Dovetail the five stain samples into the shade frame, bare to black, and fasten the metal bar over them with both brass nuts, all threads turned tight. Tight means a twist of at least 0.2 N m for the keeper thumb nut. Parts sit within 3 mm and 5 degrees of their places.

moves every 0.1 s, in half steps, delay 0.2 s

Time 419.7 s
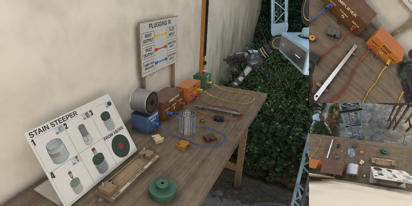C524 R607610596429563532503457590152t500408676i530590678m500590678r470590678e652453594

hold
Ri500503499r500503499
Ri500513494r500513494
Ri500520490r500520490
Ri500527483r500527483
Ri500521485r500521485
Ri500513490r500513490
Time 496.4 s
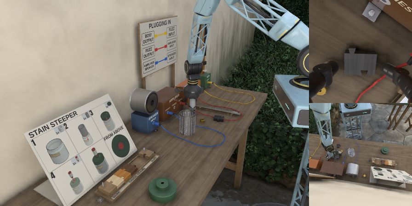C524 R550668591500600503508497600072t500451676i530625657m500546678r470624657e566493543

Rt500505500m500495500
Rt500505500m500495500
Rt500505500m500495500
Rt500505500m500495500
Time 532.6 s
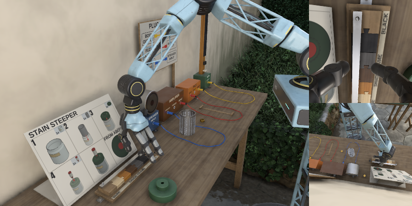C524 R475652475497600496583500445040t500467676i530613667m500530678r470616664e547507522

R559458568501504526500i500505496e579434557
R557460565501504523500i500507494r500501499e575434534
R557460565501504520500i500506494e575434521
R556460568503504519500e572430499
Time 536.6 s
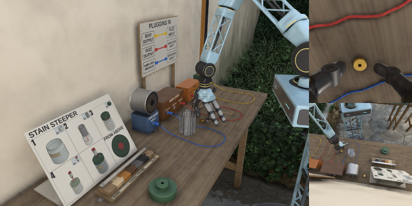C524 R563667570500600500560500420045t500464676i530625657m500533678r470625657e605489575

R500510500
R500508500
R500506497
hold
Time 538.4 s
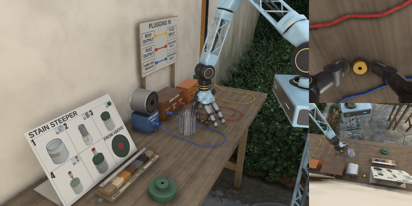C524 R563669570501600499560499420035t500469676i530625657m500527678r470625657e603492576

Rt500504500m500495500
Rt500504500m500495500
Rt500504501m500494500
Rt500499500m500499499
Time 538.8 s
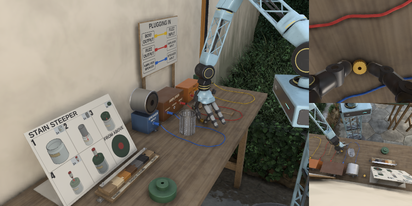C524 R563669570501600499560499420025t500473676i530625657m500521678r470625657e603492576

Rt500503499i500498502m500494497r500498502
Rt500507497i500493506m500488495r500494505
Rt500510497i500493506m500485495r500493506
R500488500i500492506m500487495r500492506
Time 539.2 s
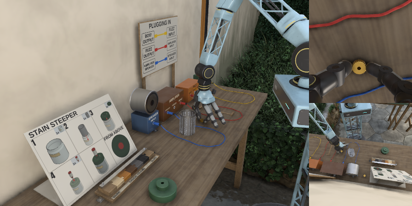C524 R563669570501600499560499420022t500473676i530624658m500519678r470624658e603492576

R499468498i500492506m500487495r500492506
R491438495i500492506r500492506
R477404488i500492505r500492505
R465386480503498503500i500492505r500492505
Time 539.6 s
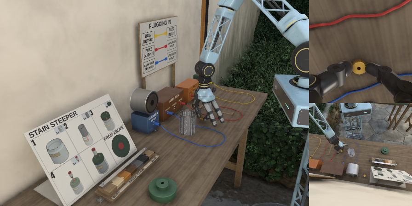C524 R562665570501600499560499420020t500474675i530614666m500518677r470614666e606490576

R456384472506496508500i500492505r500492505
R446394464512488514500i500492505r500492505e537430438
R439404455518480519500r500493504e538442445
R435414447522472523500e519442429
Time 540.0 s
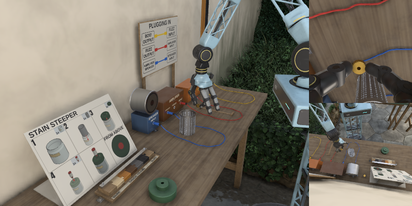C524 R554641565497600503562504421020t500474675i530604672m500518677r470604672e616475567

R430424441525468526500e493438404
R423438429523464525500e476448403
R418454420518460519500r500498501
R415470417515456511500
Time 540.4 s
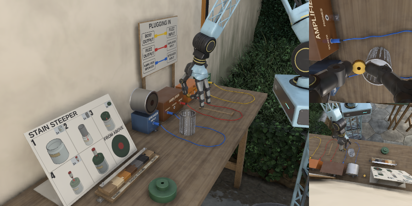C524 R539624554478596517574528439020t500474675i530600675m500518677r470599675e619462550

R413486414511456504500
R412504410509456498500e441528507
R414520410504456492500
R422532416501458486500
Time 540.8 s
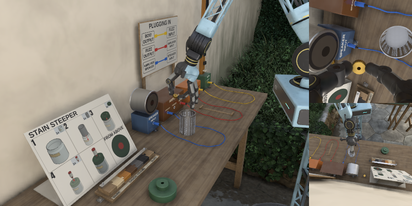C524 R520619536467593518587538468020t500474675i530600675m500518677r470597676e610459540

R431538427499462480500
R441540432496468477500e423584554
R446544438494472474500e421594553
R450548440494474474500e417598538
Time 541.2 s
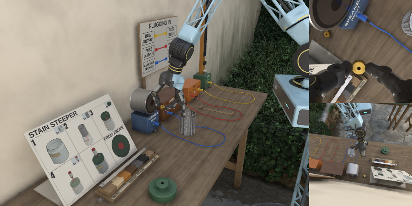C524 R504626519475596510596526496020t500474675i530599675m500518677r470597676e594471546

R450550437492476475500
R448560434495478478500
R444574430495482481500
R449576433497488487500
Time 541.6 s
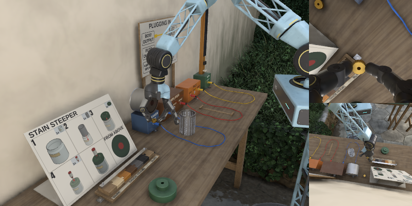C524 R494636506493600502599507513020t500474675i530599675m500518677r470597676e577492555

R459566445
R475548464
R484534477
R491520489
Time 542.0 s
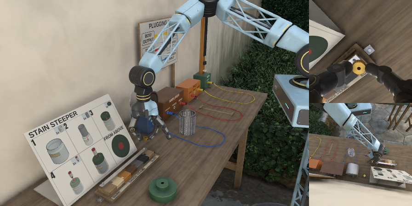C524 R484651493502600500598498521020t500474675i530599675m500518677r470597676e558511550

hold
hold
R501498502
Rt500510497m500488496
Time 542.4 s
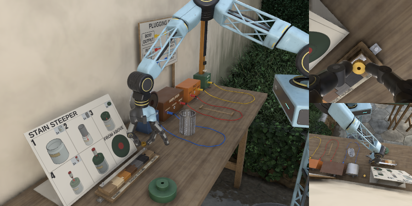C524 R482655491501600500598499521020t500474675i530599675m500518677r470597676e555515547

R500502500
R500506500
R500510500
R500508500
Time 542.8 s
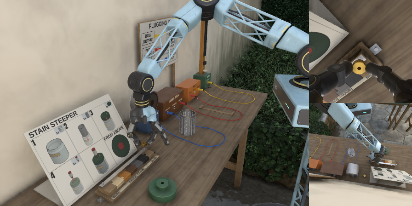C524 R482655491500600500598500520020t500475675i530599675m500518678r470597676e555515547

R500506500
R500506500
R500506500e497510503
R500506500e497510503
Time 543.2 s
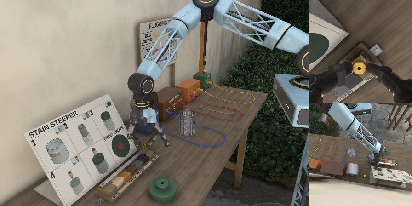C524 R482657491500600500598500520020t500475675i530599675m500519678r470597676e554516547

R500506500e497506500
R500504500e497502497
R500504500e497502497
R500504500e497504500
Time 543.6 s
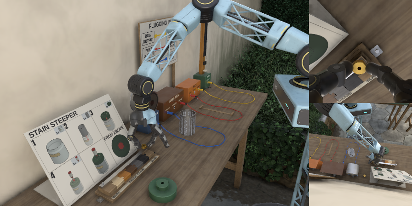C524 R482659491500600500598500520020t500475675i530599675m500519678r470597676e554517548

R501504502e498506501
hold
R500500500
hold
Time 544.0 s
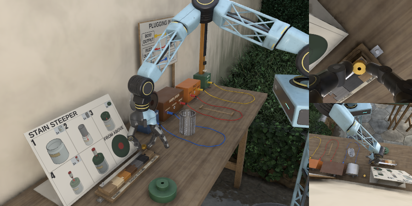C524 R482659491500600500598500520020t500475675i530599675m500518678r470597676e554518548

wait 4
R500500500502528499500
R502500499502556499500
R502502499500576500500e493456448
R502500499498586501500
